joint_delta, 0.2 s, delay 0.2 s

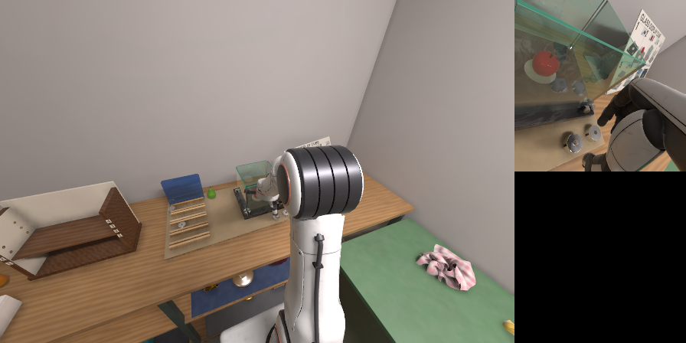R joints 12 13 125 -80 33 84, 563 -202 96, -7 -13 -99, 70 -72 5, 34, tips 21 28 177, 21 105 178, 9 61 105, -14 57 94, -31 56 85. Torso joints 588. Base. Camera 23 125 791, 76 -28 -59, -35 -94 0

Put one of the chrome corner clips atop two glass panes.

R509521510424476574501t500500500i500500500m500500500r500500499l500500500 B500500500
